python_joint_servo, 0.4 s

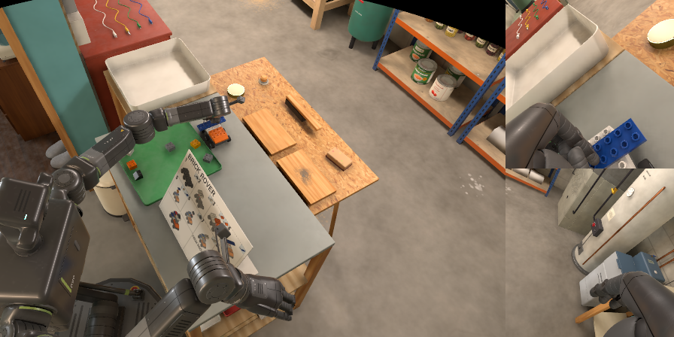R joints 128 20 -81 50 -97 94 -151, 605 -170 445, 0 0 -100, 100 0 0, 96, tips 15 -12 123, 21 106 124, 4 106 125, -13 107 122, -28 104 102. L joints 85 61 -72 47 44 -101 99, 462 697 78, 0 0 -100, 48 -88 0, 0, tips 21 -44 80, 16 -56 126, 6 -44 75, -10 -40 66, -22 -39 60. Torso joints 248. Base. Camera 531 -422 1298, 6 58 -81, 100 -3 6
right.servo_j([2.241, 0.357, -1.414, 0.878, -1.697, 1.643, -2.628])
right.gripper.move(0.096)
right.move_thumb(0.015, -0.012, 0.123)
right.move_index(0.021, 0.106, 0.124)
right.move_middle(0.004, 0.106, 0.125)
right.move_ring(-0.013, 0.107, 0.122)
right.move_little(-0.028, 0.104, 0.102)
left.servo_j([1.483, 1.057, -1.264, 0.812, 0.764, -1.756, 1.727])
left.gripper.move(0.000)
left.move_thumb(0.021, -0.044, 0.080)
left.move_index(0.016, -0.056, 0.126)
left.move_middle(0.006, -0.044, 0.075)
left.move_ring(-0.010, -0.040, 0.066)
left.move_little(-0.022, -0.039, 0.060)
torso.move(0.248)
base.move(0.000, 0.000, 0.000)

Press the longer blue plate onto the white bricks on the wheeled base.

right.servo_j([2.242, 0.361, -1.413, 0.883, -1.696, 1.644, -2.626])
left.servo_j([1.507, 1.056, -1.262, 0.811, 0.750, -1.777, 1.711])
left.move_thumb(0.021, -0.045, 0.081)
left.move_index(0.017, -0.048, 0.125)
left.move_middle(0.006, -0.043, 0.074)
